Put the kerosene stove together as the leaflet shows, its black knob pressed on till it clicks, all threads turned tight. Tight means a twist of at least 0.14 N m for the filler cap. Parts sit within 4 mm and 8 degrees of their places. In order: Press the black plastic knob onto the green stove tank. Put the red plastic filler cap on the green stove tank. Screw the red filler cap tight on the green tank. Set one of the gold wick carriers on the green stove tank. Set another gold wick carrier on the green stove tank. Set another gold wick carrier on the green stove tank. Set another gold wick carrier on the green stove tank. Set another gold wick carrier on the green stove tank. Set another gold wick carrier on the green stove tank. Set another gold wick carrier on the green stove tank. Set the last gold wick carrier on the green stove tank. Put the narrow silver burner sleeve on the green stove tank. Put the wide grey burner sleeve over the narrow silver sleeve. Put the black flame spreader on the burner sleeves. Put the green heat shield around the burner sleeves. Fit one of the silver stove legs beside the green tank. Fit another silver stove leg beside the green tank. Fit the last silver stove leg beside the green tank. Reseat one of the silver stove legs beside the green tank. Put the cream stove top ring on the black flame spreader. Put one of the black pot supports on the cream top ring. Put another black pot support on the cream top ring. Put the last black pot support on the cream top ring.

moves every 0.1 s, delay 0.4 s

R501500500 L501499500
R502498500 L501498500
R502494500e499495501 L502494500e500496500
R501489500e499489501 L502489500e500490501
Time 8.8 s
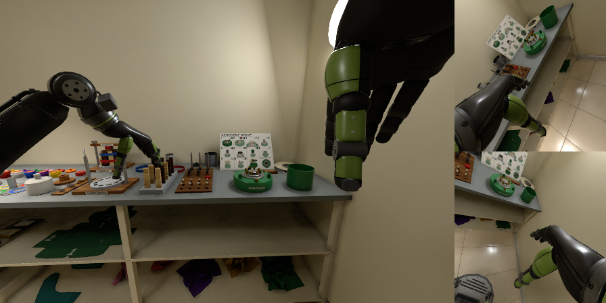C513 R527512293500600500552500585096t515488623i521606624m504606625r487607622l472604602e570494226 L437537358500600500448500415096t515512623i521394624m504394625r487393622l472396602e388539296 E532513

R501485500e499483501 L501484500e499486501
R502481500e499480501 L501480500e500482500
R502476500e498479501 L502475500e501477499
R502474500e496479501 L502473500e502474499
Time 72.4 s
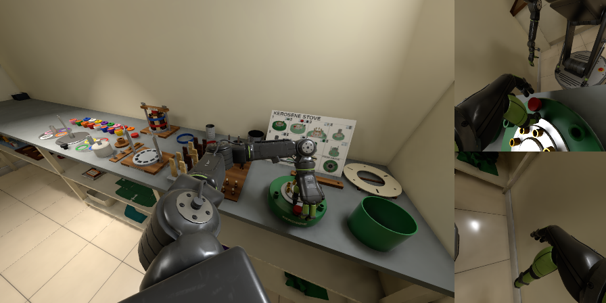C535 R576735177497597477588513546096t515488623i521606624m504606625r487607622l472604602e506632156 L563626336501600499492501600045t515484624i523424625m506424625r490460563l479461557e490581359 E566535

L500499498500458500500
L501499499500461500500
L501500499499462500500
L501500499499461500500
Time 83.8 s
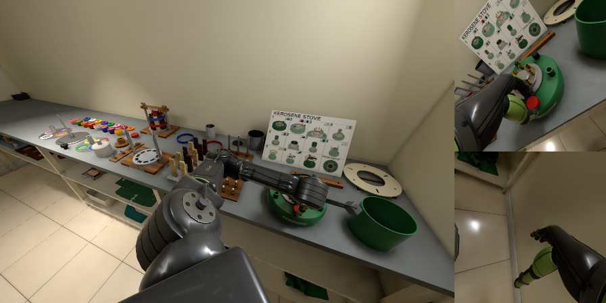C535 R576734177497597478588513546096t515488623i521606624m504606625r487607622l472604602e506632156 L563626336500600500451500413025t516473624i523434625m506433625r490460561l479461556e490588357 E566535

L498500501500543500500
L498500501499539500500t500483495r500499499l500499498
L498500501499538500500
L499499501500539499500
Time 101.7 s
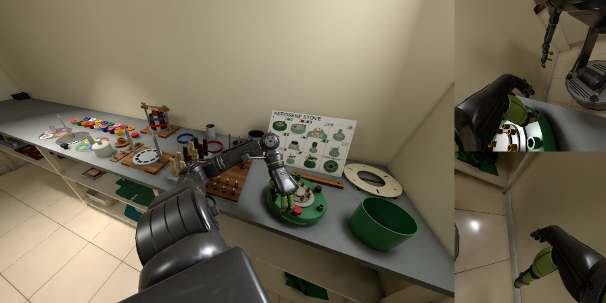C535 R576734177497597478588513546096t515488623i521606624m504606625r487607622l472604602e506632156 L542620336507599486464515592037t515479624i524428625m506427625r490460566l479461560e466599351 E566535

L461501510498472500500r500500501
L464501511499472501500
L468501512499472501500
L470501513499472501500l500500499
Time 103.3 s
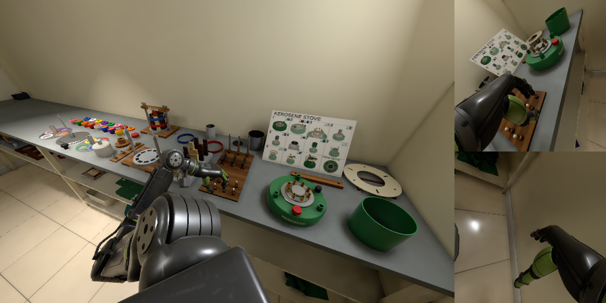C535 R576735177497597478588513546096t515488623i521606624m504606625r487607622l472604602e507632156 L489621359520598504410520461034t515477624i524429625m506428626r490460567l478461559e427617294 E566535

L489503520496474505500e505501513
L489503519496475504500
L491503517497478504500
L493504513498482504500
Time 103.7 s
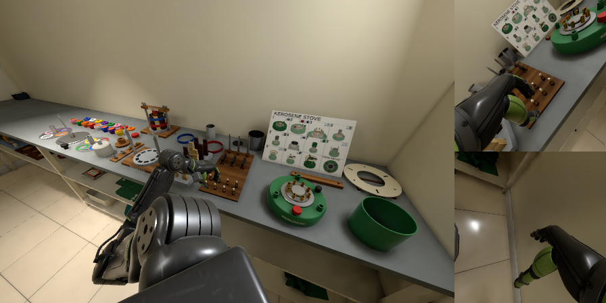C535 R576735177498597478588513546096t515488623i521606624m504606625r487607622l472604602e507632156 L482623368511599506434512426034t515477624i524429625m506428626r490460567l478461559e428618294 E566535

L495503510498486503500
L496504508498490502500
L497507505499494502500
L499508502500497501500
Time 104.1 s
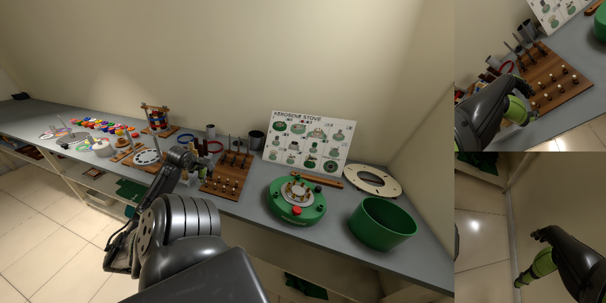C535 R576735177497597478588513546096t515488623i521606624m504606625r487607622l472604602e507632156 L476625377504600503465504407034t515477624i524429625m506428626r490460567l478461559e431619300 E566535

L501506500500498500500
hold
hold
L501500500
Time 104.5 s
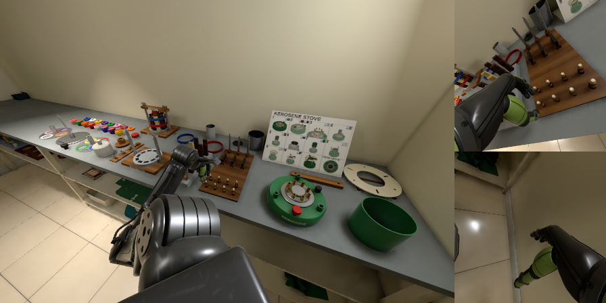C535 R576735177497597478588513546096t515488623i521606624m504606625r487607622l472604602e507632156 L473627380500600501480501402034t515477624i524429625m506428626r490460567l478461559e432619303 E566535

hold
hold
hold
hold
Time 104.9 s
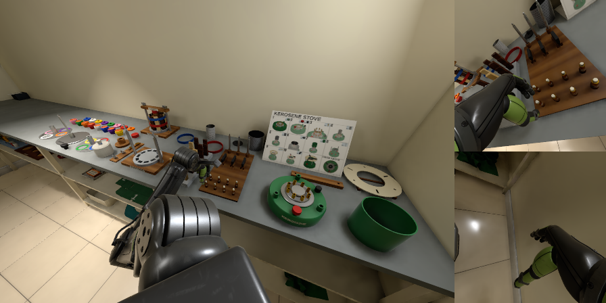C535 R576735177497597478588513546096t515488623i521606624m504606625r487607622l472604602e507632156 L473629381500600501482501402034t515477624i524429625m506428626r490460567l478461559e432620303 E566535

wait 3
L502499500
L503499500
hold
hold
Lm500502499
L503505500t500496500i500504500m500505499
L505511500501500500500m500504500
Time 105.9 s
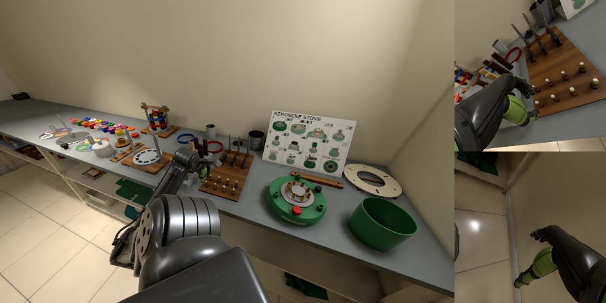C535 R576735177497597478588513546096t515488623i521606624m504606625r487607622l472604602e507632156 L474630381500600500482501402034t515477624i524429625m506428626r490460567l478461559e433620303 E566535

L504514500i500504500
L503514499t500495499m500502499r500500499
L502508499t500499500m500501500
L501502500t501493499i500503500m500504499r500500499
Lt500502501i500499501m500499501
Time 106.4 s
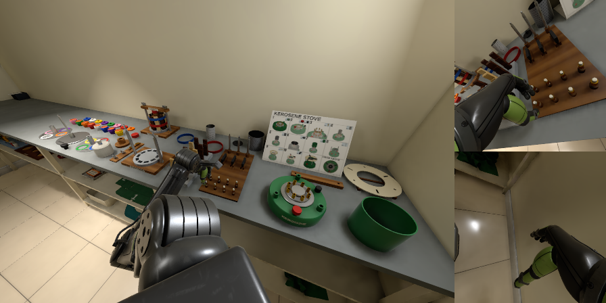C535 R576735177497597478588513546096t515488623i521606624m504606625r487607622l472604602e507632156 L475632381500600501482501402028t515475624i524432625m506432625r490460567l478461559e433621301 E566535

Li500499501r500500501
Lt499498501i500505500m500504501
Li500507499m500505500
Lt500495500i500507500m500506500
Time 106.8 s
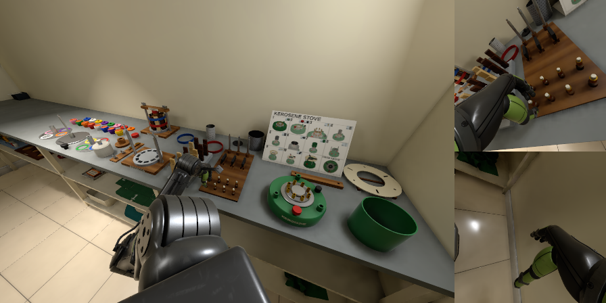C535 R576735177497597478588513546096t515488623i521606624m504606625r487607622l472604602e507632156 L475636381501600501482501402022t515471624i524434625m506434625r490460566l478461559e434622299 E566535

Lt500495500i500505500m500506500
Lt500495500i500505500m500505500
Lt500495500i500506500m500506500
Lt500499500i500506500m500501500
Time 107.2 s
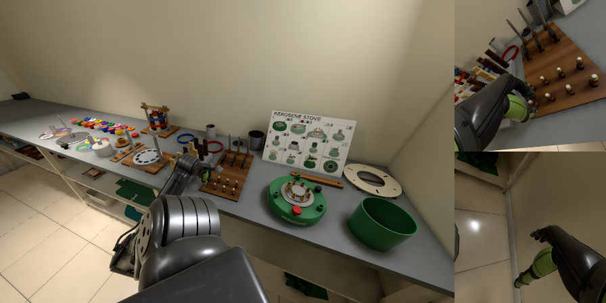C535 R576735177497597478588513546096t515488623i521606624m504606625r487607622l472604602e507632156 L475636381501600501482501402017t515469625i524438626m506437626r490460566l478461559e434622299 E566535

Lt500498499i500503499m500502499
Lt500493498m500504498r500500499
Lt501488496i499502498m500506497r500500497l501500498
Lt501490497
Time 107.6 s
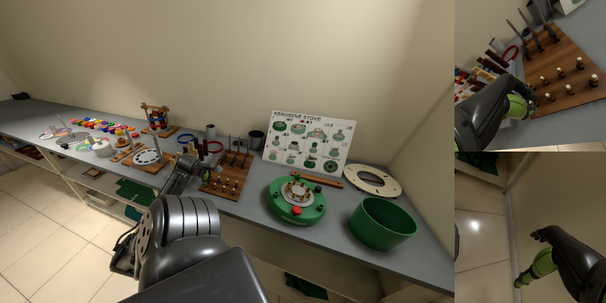C535 R576735177497597478588513546096t515488623i521606624m504606625r487607622l472604602e507632156 L475636381501600501482502402006t515465625i524445626m506443626r490460567l478461559e434622299 E566535

Lr500500497l501499497
Lt500492498i499503499r500500497
Lr500500497l501500498
Lr500500497l500500498
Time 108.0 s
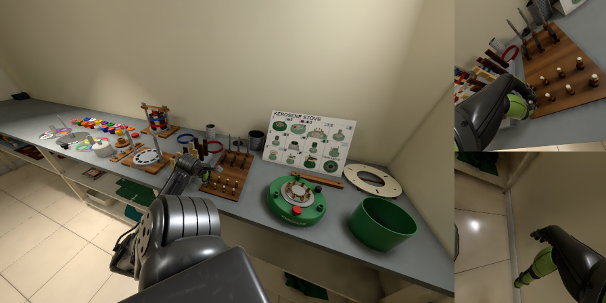C535 R576735177497597478588513546096t515488623i521606624m504606625r487607622l472604602e507632156 L475636381501600501482501402004t515463624i524446625m506443626r490460565l479461559e434622299 E566535

L502497499
L502487499r500500497l500500498
L502477499500501500500
L507473499500502500500r500499498l500499498
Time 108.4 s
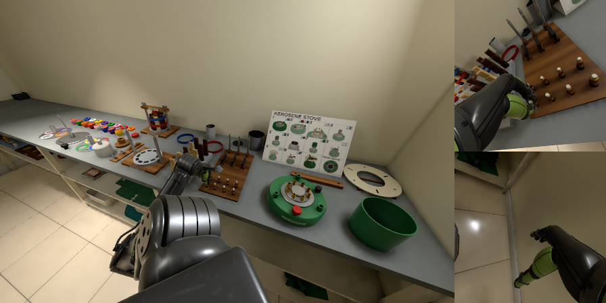C535 R576735177497597478588513546096t515488623i521606624m504606625r487607622l472604602e507632156 L475636381501600501482501402004t516463625i524446625m507443626r490460561l479460555e434622299 E566535

L514474498500503501500
L522479497500505501500
L531485496500508500500r499499499l500499499
L544487494500511500500
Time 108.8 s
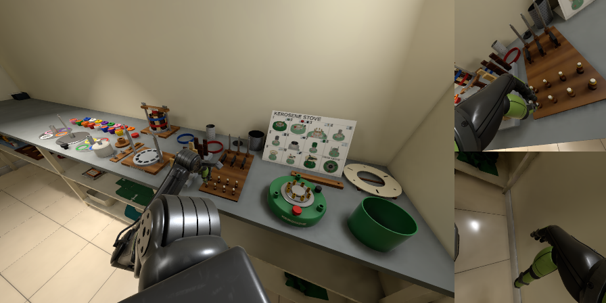C535 R576735177497597478588513546096t515488623i521606624m504606625r487607622l472604602e507632156 L475630381501600501481502402004t516463625i524446625m507443626r490460558l479460553e433621302 E566535

L555486493500514500500
L563486492499516500500r500498499
L565487491499516500500e520485543
L567488491500517499500t500490497m499507497
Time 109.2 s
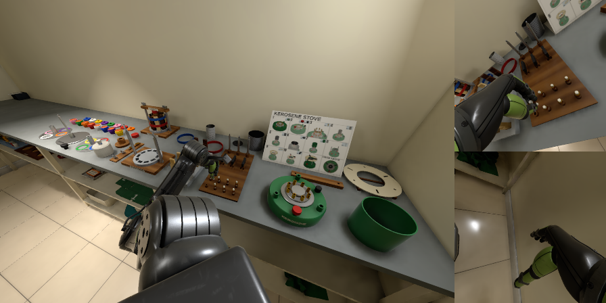C535 R576735177497597478588513546096t515488623i521606624m504606625r487607622l472604602e507632156 L486622379500600501472502404004t516463625i524446625m507443626r490459557l478459552e435618311 E566535

L568488490500517499500t500489496i499504499
L568488490500517499500m499508497
L568488490500517499500
L566488490500517499500m500508496
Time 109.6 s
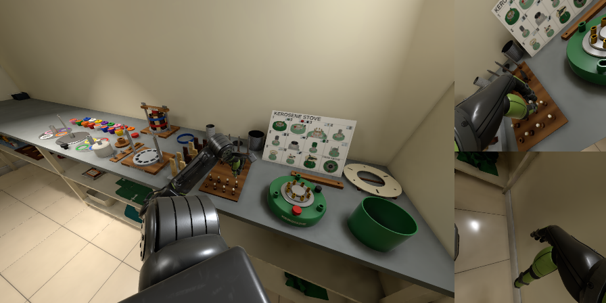C535 R576735177498597477588513546096t515488623i521606624m504606625r487607622l472604602e506632156 L513616375500600501450500414004t516463625i524446625m507443626r490457556l478458551e442613328 E566535

L562488491500516499500e544482524
L559489491499515498500e550494514
L556490490499514498500e552502506
L549491491500513499500e547502502
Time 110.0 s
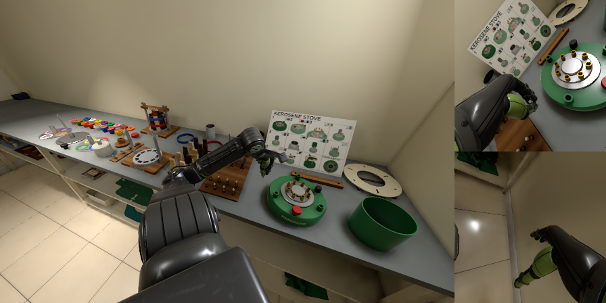C535 R576735177497597477588513546096t515488623i521606624m504606625r487607622l472604602e506632156 L542612370499600500429500429002t516462624i524446625m506443626r490457556l478458551e456602346 E566535

L540492492500511499500
L530494494500508498500
L522496495500505499500t499491497i499503499m500507497
L515500497500504499500t498493498i500502499m500506497
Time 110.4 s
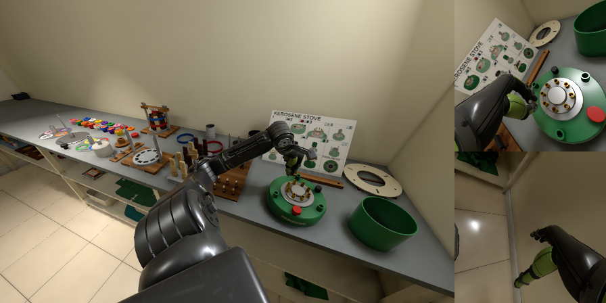C535 R576735177497597477588513546096t515488623i521606624m504606625r487607622l472604602e506632156 L566608367499600500416499446003t516462624i524446625m506444626r490457556l478458551e477597354 E566535

L510505498
L504512498
L501516498
L500512499
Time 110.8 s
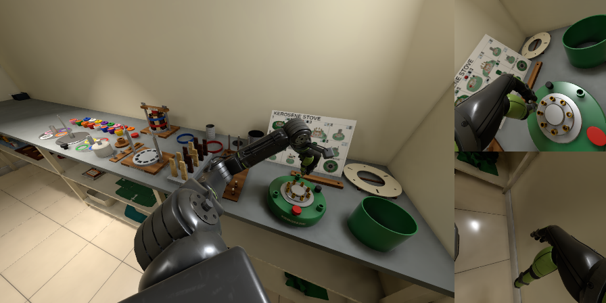C535 R576735177497597477588513546096t515488623i521606624m504606625r487607622l472604602e506632156 L577606365500600500411499455003t516462624i524446625m506443626r490457556l478458551e490597353 E566535

L500506499
L500501499
hold
hold
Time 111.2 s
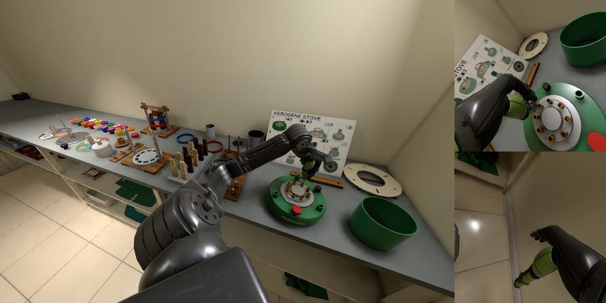C535 R576735177497597477588513546096t515488623i521606624m504606625r487607622l472604602e506632156 L579612365500600499410500456003t515463624i524447625m507443626r490457556l478458551e491599352 E566535

hold
hold
L499499499
L498499499
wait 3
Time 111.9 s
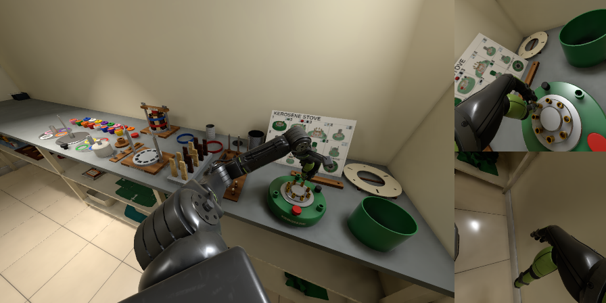C535 R576735177497597477588513546096t515488623i521606624m504606625r487607622l472604602e506632156 L579613365501600499410500456003t515463624i524447625m507443626r490457556l478458551e490600351 E566535

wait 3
L501504501501500501500
L501509502502500501500
L501512501
L500513500
L500509499
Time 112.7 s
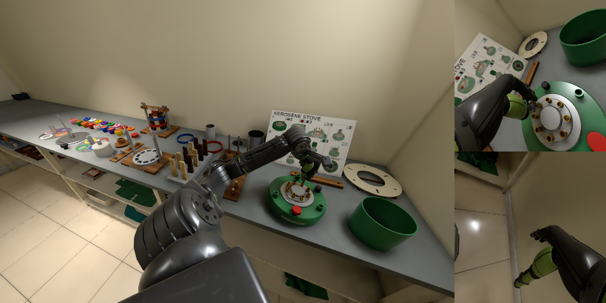C535 R576735177497597477588513546096t515488623i521606624m504606625r487607622l472604602e506632156 L579613365501600499410500456003t515463624i524447625m507443626r490457556l478458551e490600352 E566535

L500504499t500492497i499501500
hold
hold
Lt500494499m499505498
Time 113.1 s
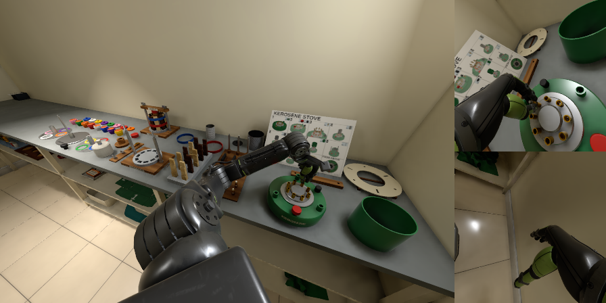C535 R576735177497597477588513546096t515488623i521606624m504606625r487607622l472604602e506632156 L579619366500600501410500456003t515463624i524447625m507443626r490457556l478458551e489601351 E566535

L500498499t500498500i500501500m500502500
Lt500501500i500499500m500499500
L500497499t500503500i500497500m501497500
Lt500505499i500494499m500495499
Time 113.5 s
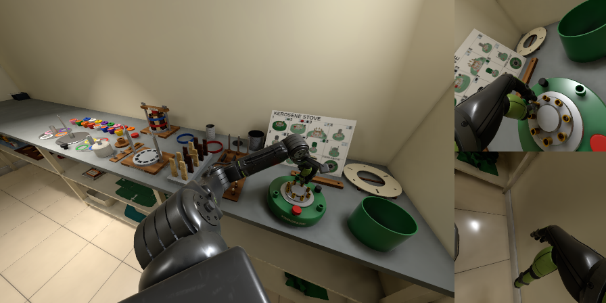C535 R576735177497597478588513546096t515488623i521606624m504606625r487607622l472604602e506632156 L579620366500600501410500456003t515463624i524446625m507443626r490457556l478458551e488602350 E566535

L500496499t500516499i501482499m500485499r500501502l501502502
L499487499t500512500i500485500m500488499r500502506l501502505
L499478500r500501504l501502505
L495479503i499498500m500499500l500501502
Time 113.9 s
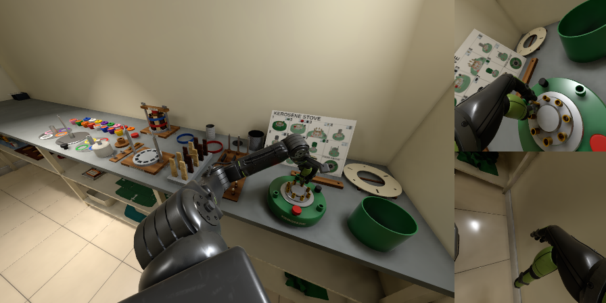C535 R576735177497597477588513546096t515488623i521606624m504606625r487607622l472604602e506632156 L579620366500600501410500456006t515464625i524445626m506442626r490457556l478458551e489602350 E566535

L490487507r500500502l500500502
L481495513500498500500l500500502
L472502520500497500500r500500502
L461506528500496500500r500500502l500500502
